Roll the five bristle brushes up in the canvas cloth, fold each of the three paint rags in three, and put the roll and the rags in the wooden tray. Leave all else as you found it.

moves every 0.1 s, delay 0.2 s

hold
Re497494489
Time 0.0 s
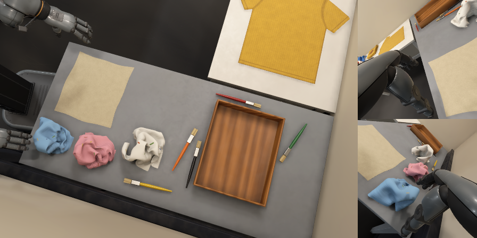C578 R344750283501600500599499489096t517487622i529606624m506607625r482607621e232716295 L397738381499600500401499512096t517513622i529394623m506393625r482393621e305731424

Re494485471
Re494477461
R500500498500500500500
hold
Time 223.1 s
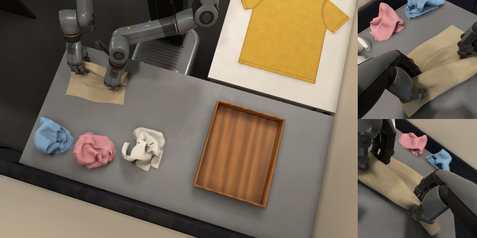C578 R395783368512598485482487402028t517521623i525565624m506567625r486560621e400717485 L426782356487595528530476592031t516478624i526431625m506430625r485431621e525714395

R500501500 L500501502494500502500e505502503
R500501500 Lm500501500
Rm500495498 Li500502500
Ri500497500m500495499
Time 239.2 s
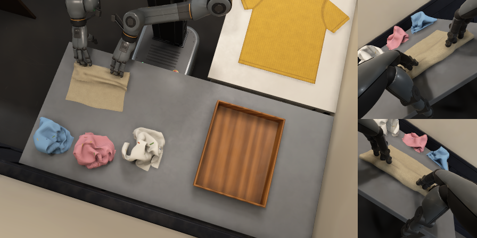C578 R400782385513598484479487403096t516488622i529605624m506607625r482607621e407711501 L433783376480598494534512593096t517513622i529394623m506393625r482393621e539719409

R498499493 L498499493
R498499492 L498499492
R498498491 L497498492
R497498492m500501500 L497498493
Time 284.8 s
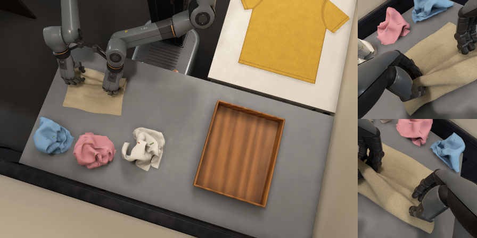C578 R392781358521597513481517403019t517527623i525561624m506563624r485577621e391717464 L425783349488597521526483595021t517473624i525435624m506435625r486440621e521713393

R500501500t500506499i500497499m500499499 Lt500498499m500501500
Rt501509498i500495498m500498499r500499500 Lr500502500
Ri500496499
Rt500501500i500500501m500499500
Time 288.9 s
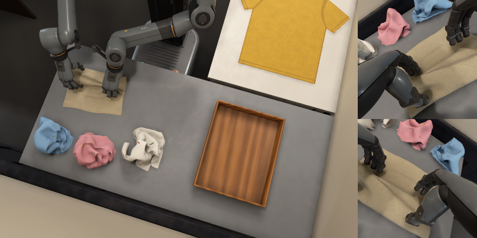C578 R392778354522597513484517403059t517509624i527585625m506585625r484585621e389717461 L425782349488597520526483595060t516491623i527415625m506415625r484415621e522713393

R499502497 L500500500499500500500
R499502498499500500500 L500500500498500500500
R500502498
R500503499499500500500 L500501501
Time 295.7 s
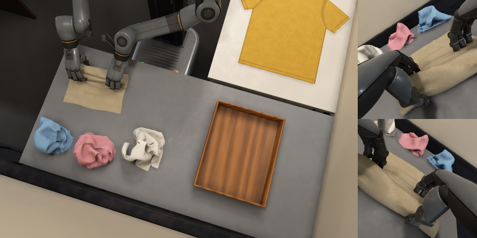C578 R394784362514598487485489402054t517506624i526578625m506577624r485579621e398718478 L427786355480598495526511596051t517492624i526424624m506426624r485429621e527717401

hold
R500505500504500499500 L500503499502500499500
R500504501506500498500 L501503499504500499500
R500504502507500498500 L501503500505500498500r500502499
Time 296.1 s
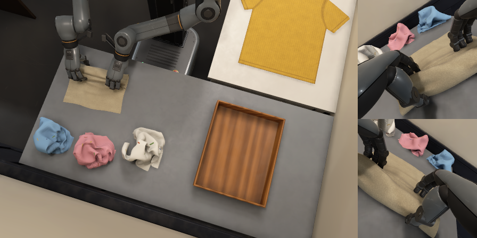C578 R394784362514598486485489402053t517507624i526576624m506577624r485579621e398718479 L427786355480598494526511596051t517493624i526424624m506426624r485429621e527717401

R500504502506501498500 L500501501505500498500
R500503501505501498500r500498499 L499500500504500499500
R500503499503500499500 L499500499
R499504498 L499500498
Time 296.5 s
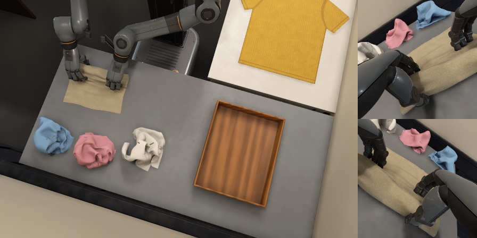C578 R394784363516598493484496401053t517507624i526575624m506577624r484580621e396718477 L427786356482598501526504596051t517491624i526423624m506426625r485428621e527717401

Lt500487499
R499504499 L499500497
R499504499 L498500497i499507499
Lm500504499
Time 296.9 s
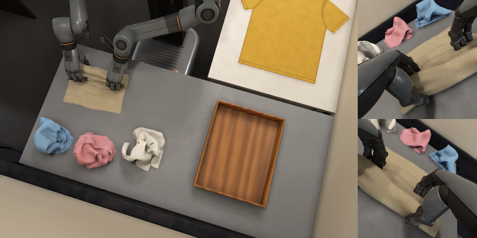C578 R394784362516598494484497401053t517507624i526575624m506577624r484580621e395718476 L427786355483598503526502597050t517491624i526423624m506426625r485429621e527717400

hold
Lt501487499
R500504501502500500500
hold
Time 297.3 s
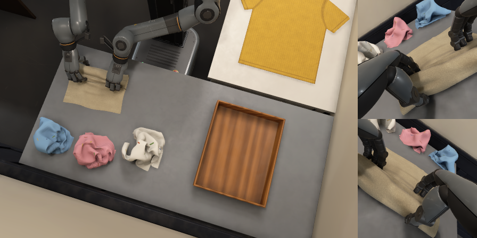C578 R394784362516598494484497401053t517507624i526575624m506577624r484580621e395718476 L427786355483598503526502596050t517491624i526423624m506426625r485429621e526717400

Lt500489499r500503500
Lt500491500i500505500m500503500
hold
R500505501
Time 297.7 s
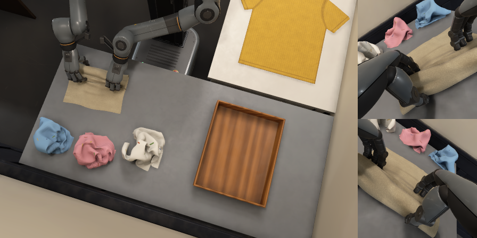C578 R394783362516599495484497401053t517507624i526576624m506578624r484580621e395718475 L427786355483598503526502596049t517490624i526424624m506426625r485429621e526717400

Lm500503499
L500501500
hold
hold
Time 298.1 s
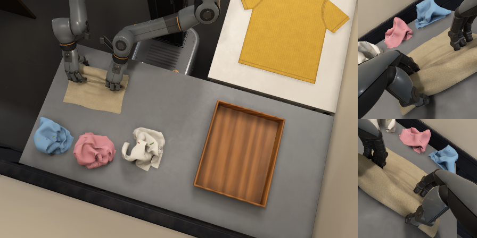C578 R394783362516599495484497401053t517507624i526576624m506578624r484580621e395718475 L427786355482598503526502596050t517491624i526424625m506426625r485429621e526717400

hold
hold
hold
hold
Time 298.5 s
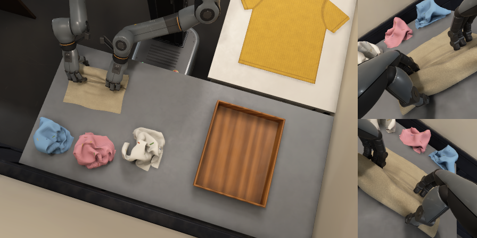C578 R394783362516599495484497401053t517507624i526576624m506578624r484580621e395718475 L427786355482598503526502596050t517491624i526424625m506426625r485430621e527717400

hold
hold
hold
hold
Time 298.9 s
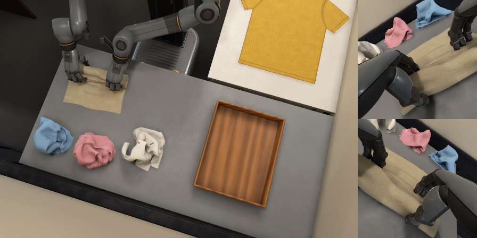C578 R394783361516599494484497401053t517507624i526576624m506578624r484580621e395718475 L427786355482598503526502596050t517491624i526424625m506426625r485430621e527717400

hold
Rt500508500i500498500m500497500r500499500
hold
hold
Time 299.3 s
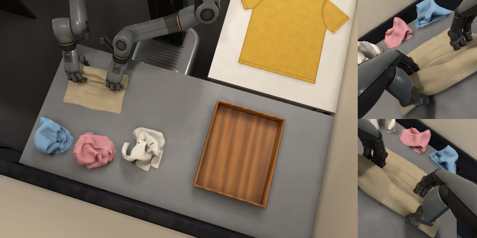C578 R394783361516599494484497401053t517507624i526576624m506578624r484580621e395718475 L427786355483598503526502596050t517491624i526424625m506426625r485430621e527717400

hold
Lt500491499
hold
hold
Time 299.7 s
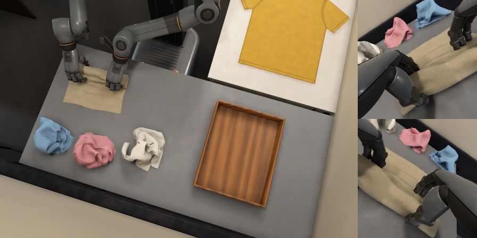C578 R394783361516599494484497401053t517507624i526576624m506578625r484581621e395718475 L427786355483598503526502596049t517491624i526424625m506426625r485430621e527717400

hold
Li500505499
hold
hold
Lt500490500
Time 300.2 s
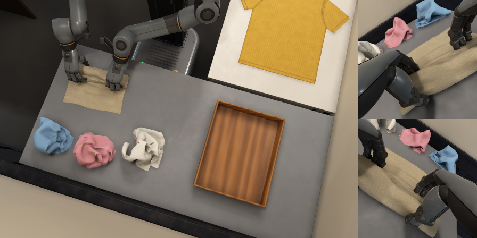C578 R394783361516599494484497401053t517507624i526576624m506578625r484581621e395718475 L427786355483598503526502596049t517491623i526424625m506426625r485430621e527717400

hold
hold
hold
hold
hold
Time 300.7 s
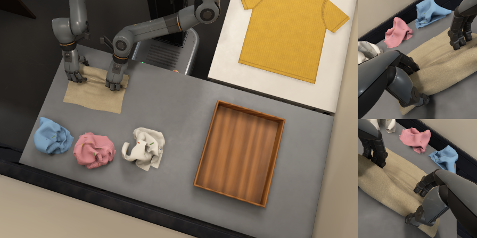C578 R394783361516599494484497401053t517507624i526576624m506578625r484581621e395718475 L427786355483598503526502596049t517491624i526424625m506427625r485430621e527717400

hold
hold
hold
hold
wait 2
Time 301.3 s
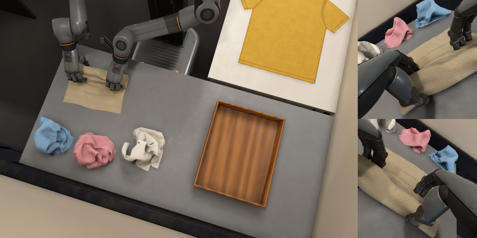C578 R394783361516599494484497401053t517507624i526576624m506578625r484581621e395718475 L427786355483598503526502596049t517491624i526424625m506427625r485430621e527717400

hold
hold
hold
hold
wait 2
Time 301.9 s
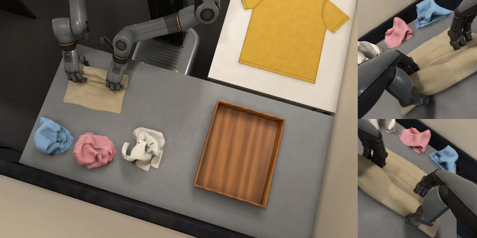C578 R394783361516599494484497401053t517507624i526576624m506578625r484581621e395718475 L427786355483598503526502596049t517491624i526424625m506427625r485430621e527717400

hold
hold
hold
hold
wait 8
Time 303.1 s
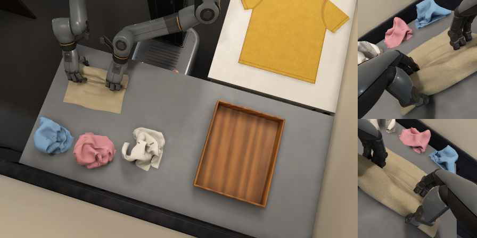C578 R394783361516599494484497401053t517507624i526576624m506578625r484581621e395718475 L427786355483598503526502596049t517491624i526424625m506427625r485430621e527717400

Lt500489499i499506499
Lt500488499i499507499m500503499
Lt500487499m500504499
Lt500486499i499508499
hold
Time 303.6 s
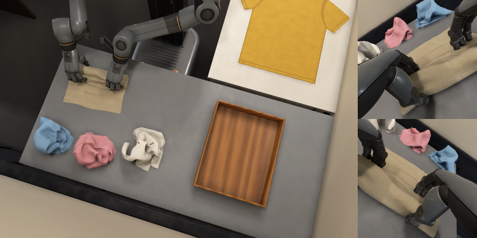C578 R394783361516599494484497401053t517507624i526576624m506578625r484581621e395718475 L427786355483598503526502597049t517490624i526424625m506426625r485431621e527717400

R500505502503500499500 L499500500501500499500
R500503502506500498500 L499499500504500498500
R499501501509500497500 L499498500507500498500r500502500
R499499501509500497500 L499498500508500498500t500491499i500505499m500503499r500501500
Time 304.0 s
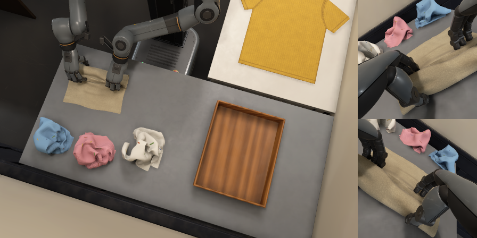C578 R394783362517598496484499401053t517507624i526576624m506578625r484581621e395718475 L427786355484599504526500597048t517490624i526424625m506427625r485431621e526717400

R499499500509500498500 L500498500508500498500i500505499
R499499499510500498500 L500498499508500497500t501492500i500505500m500503500r500501500
R499499498510501497500t500507500i500498500m500496500r500499500 L499499497508500497500t501493500i500505500
R499499497510501497500t501507499 L499499496509500497500t501495500i500505500m500503500e494495489
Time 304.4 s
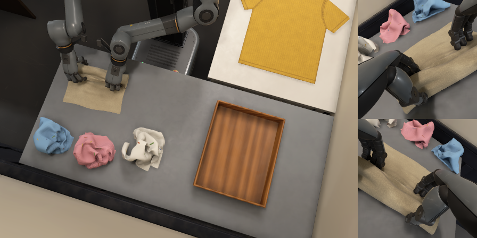C578 R394782362520598508485511402051t516509624i526575624m506578625r484580621e392717471 L427784355486598516525488596041t516485623i526426624m506429624r486432621e525716398

R499499496509500497500t501508499i500497500m500495499 L499499497509500497500t500494499i500506499m500504499r500502500e494494489
R499498496509500497500m500495499 L499498496508500497500t500497500i500504500m500503500r500501500
R499498496509500497500t501506500i500497500m500494499 L499498496508500498500t500498500i500503500m500503500
R499498496509500497500t501506500 L499498497509500498500i500502500r500501500
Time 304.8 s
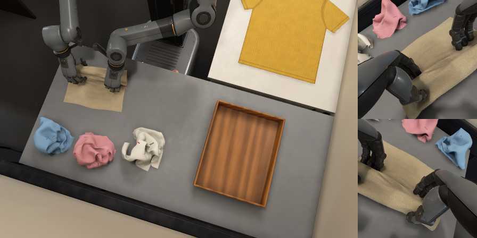C578 R394781361524595521485525404044t516513623i526572624m506576625r484580621e389717464 L427784355491595529525474593031t517479623i526431624m506432624r486433621e522714394

R499498496509500498500i500498500m500495500 L499498497509500498500t500498500i500503500m500503500
R499499496508500498500t500506500i500498500m500495500 L499498496507500497500
R499499496507501498500t500506500i500498500m500495500 L499499496506500498500t500498500i500502500r500501500
R499499497506501498500t500506499i500497499 L499499497507500498500i500502500m500502500
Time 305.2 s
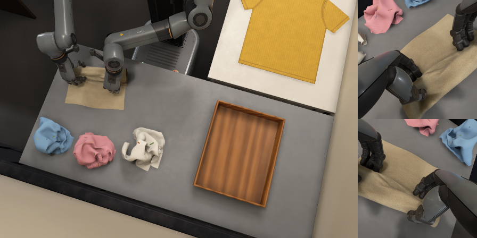C578 R394780360527590534487538409038t517516623i526569624m506572625r484579621e387716456 L426783353494591541524461589027t517478623i525434624m506434624r486434621e519712391

R499500497505500498500t501507499i500497500m500496499 L499499498506500498500m500502500
Rm500496499 Lm500502500
Ri500498500 Lm500502500
Rt500501501i501506501m500504501r501493500
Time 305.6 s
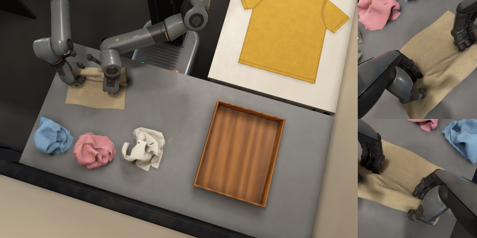C578 R393779359530586541487546412033t517519623i525567624m506569625r484579621e386714450 L426782353496587549523453586025t517477623i525436625m506436625r486435621e515710389

Rm500506501 Li500501500m500501500
Rr501493500 Lm500501500
R500500500i500502500m500502500r500495500
Rt500503500
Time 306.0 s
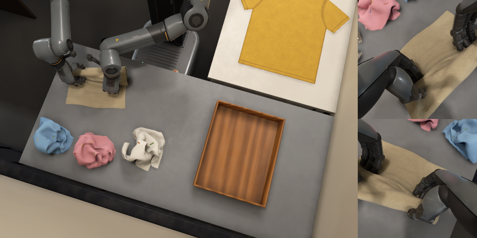C578 R393780359530586541487547412035t517520624i526571625m506571625r485574621e386714449 L426782353496587549523453585023t517476623i525437624m506438625r486435621e515710388

Rr500499500 Lm500501500
Rr500501500
Rt500502499
Lt500499500
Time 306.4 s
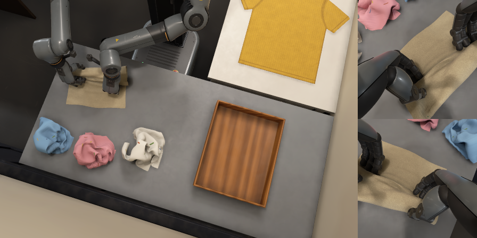C578 R393780359530586541487547412035t517521624i526572625m506572625r485571621e386714450 L426782352496587549523453585022t517476623i525437624m506439625r486435621e515710389

Rr500501500
hold
Li500501500
Rt500499500i500501500m500501500r500502500
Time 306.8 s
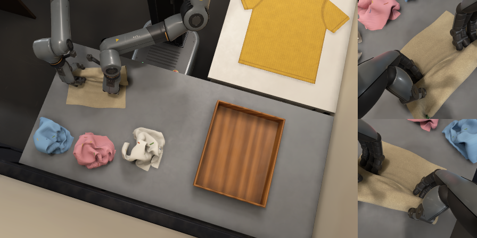C578 R393780359530586541487547412034t517522623i526572625m506572625r485572621e386714450 L426782352496587549523453585021t517476623i525437624m506439625r486435621e515710389

R500500500499500500500t500493500i501507500m500508500r499507500 L500500501499500500500t499505501i501494501m500494501r500494501
R500500501497500501500t500486500i501512500m500515499r499512500 L500500501497500501500t499518502i502478502m500477502r499484502
R501500502495500502500t500481500i502516500m500519499r499516500 L501500502496500502500t500527501i503466501m500465501r497470500
R501501503495500502500t500481500i502517500m500522500r498517500 L501500502495500502500t500525499i503471499r498475500
R501501503495500501500t500484500i501515500m500519500r499516500 L501500502494500502500m500482498r498484499
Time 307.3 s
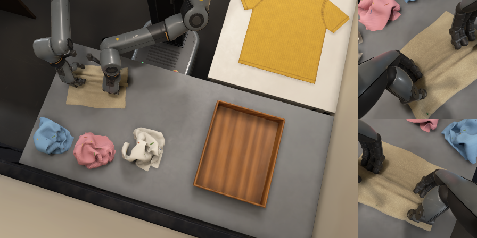C578 R393779359530587539487545411046t517516624i526578625m506578624r485579621e386715451 L426782353496588547523455586035t516482624i526430626m506431626r485429622e515711389

R501501501494500501500i501510500m500509500 L501502502495500501500m500486498r499488498
R501501501495500502500m500502500 L501502502496500501500m500489498r499489498
R500500501496500502500 L501502501496500502500m500491498r499491498
R500498501496500501500 L501501501496500501500m500493499r499494498
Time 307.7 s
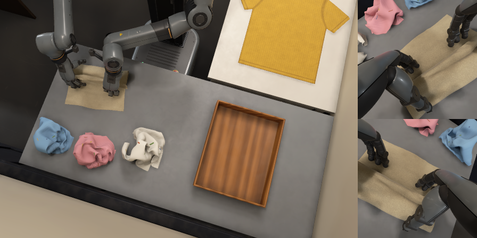C578 R394780360528591532486536408089t517494624i528598625m506602624r483599621e387716456 L426782353493592539524463590087t516506624i528401625m506404625r483405622e518712391

R500498501497500501500m500499500 L501499501497500501500m500496499
R501498501497500501500 L500498501497500501500r500501500
R501498501497500501500 L500498502497501501500m500503501r500504501
R501497501497500501500 L500498502497500501500m500505501
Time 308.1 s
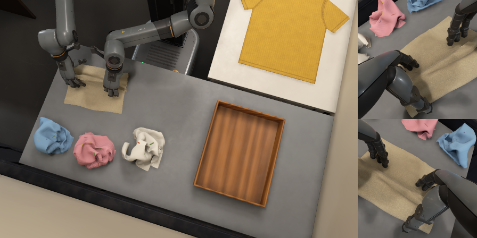C578 R393779360525593526485531406090t517493624i528600625m506601624r483600621e388716459 L426782354492594534524469592092t516506623i528401625m506395623r482395620e521713392

R501497501497500501500 L501497501497500501500m500505501r500503501
R500497502497500501500 L501496502497500501500
R500495502496500501500 L501495502497500501500
R500493501496500501500 L501492503496500501500
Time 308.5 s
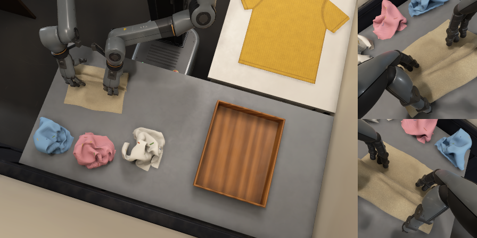C578 R394778360524595522485526405090t517493624i528600625m506600624r483600621e388716462 L426781354490595529525474593090t516506623i528401625m506399624r483399621e522714393

R501492502496500501500 L501491504496500501500
R501490501496500501500 L501490505496500502500
R500490501496500501500 L501490504496500502500
R500490501496500501500 L501490504496500501500
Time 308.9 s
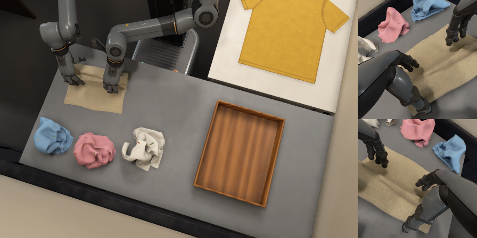C578 R394775361523596516484520403090t517493624i528600625m506600624r483600621e389716466 L427778355489597524526480595090t516507623i528401625m506400624r483400621e525714395

R501491501496500501500 L501490504496500501500
R500492502496500501500 L501490504496500501500
R500490502495500502500 L501490504496500501500
R501491501496500501500 L501491504496500501500e506499499
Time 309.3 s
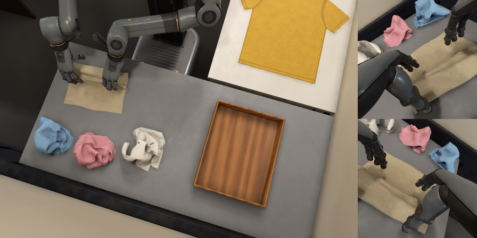C578 R394771361521597510484514402090t517493624i528600625m506600624r483600621e389716470 L427773356487598517526486596090t516507623i528401625m506400624r483400621e528715396

R501493501497500501500 L501492503497500501500
R501496500 L501495501
hold
L500500500500500500500
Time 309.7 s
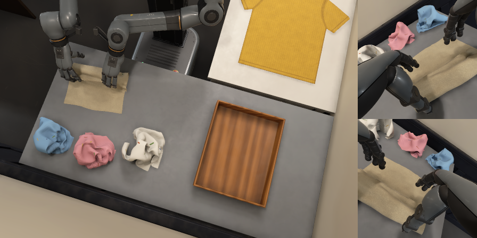C578 R394767361519598504484507402090t517493624i528600625m506600624r483600621e390716473 L428769358485598512526493596090t516507623i528401625m506400624r483400621e530715397

hold
R500500500t500502500m500498500r500498500 Lt500498500i500501500m500502500r500502500
R500501496t500507500i499494499m500492500r501493500 L499502496t500492500i499507500m500508500r501507500
R499503491499500500500t500512500i499489500m500487501r501488500 L499503490499499500500t500488500i499511500m500513500r501512500
R498507484499501500500t500511500i499490500m500488501r501488500 L498506481t500488500i499511500m500513500r501512500
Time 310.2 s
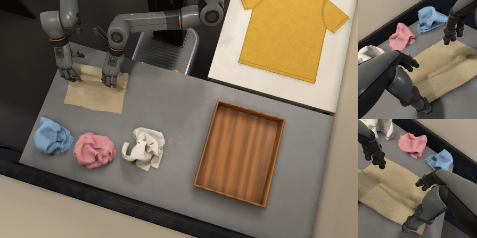C578 R394767361519598504484507402089t517494624i528600625m506600624r483600621e390716473 L428769358485598511526493596089t516506623i528401625m506400624r483401621e530715397

R498509478499502501500t500505500i500496500m500495500r500495500 L497509474499498501500t500498500i500501500m500501500r501506500
R497510474498502501500t500504500i500497500m500497500r500496500 L497510470498497501500t501493500i500503500m500502500r500503500
R497510473498502501500i500497500r500498500 L497510469498497500500t500497500i500503500m500502500
R497510474498503501500t500499500i500501500m500499500 L497509469498497500500i500501500m500502500
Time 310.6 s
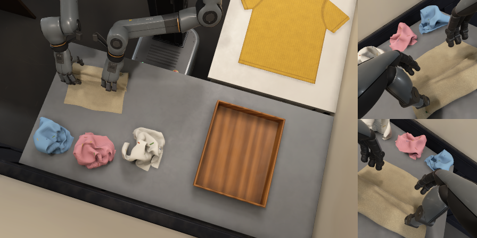C578 R393770355519598503482506402066t517506624i527589625m506587625r484587621e390717467 L427771350484598510524494597065t516494624i527412625m506413624r484413621e527714395

R497510474t500503500i500499500m500498500 L497509470498497501500i500500499m500501500r500501500e487494489
R497511477498502500500t500499500i500500499m500499500 L497510473498497501500t500499500
R498511480498502501500t500500499i500501500 L497510477t500495500i500503500m500502500
R498511487t500505500i500498500m500499500 L499511484499499500500t500501500i500502500m500501500
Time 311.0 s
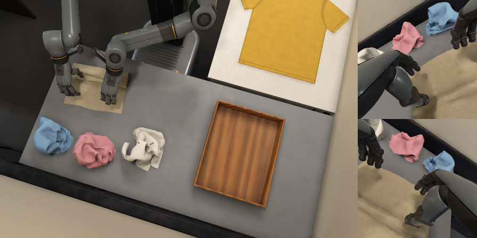C578 R392774344518598500479504402063t517507624i527588625m506586625r484585621e392718456 L426775338484598507520496598061t517491624i527413625m506414624r484414621e522712391

R499511493t500500499i500499500m500500499 L499511492
R499512497t500501500i500497500 L499511497t500503500
R499511498t500499500m500501500 L499511498
R500509498 L499510498
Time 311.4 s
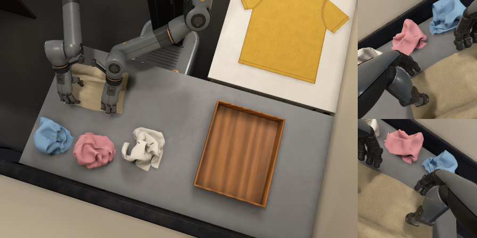C578 R391780336517599498477502403059t517510624i527586625m506584625r484585621e394718450 L425781329484598505518498598059t517490624i527416624m506415624r484415621e517711389

R500507498 L500507498
L500504499
hold
hold
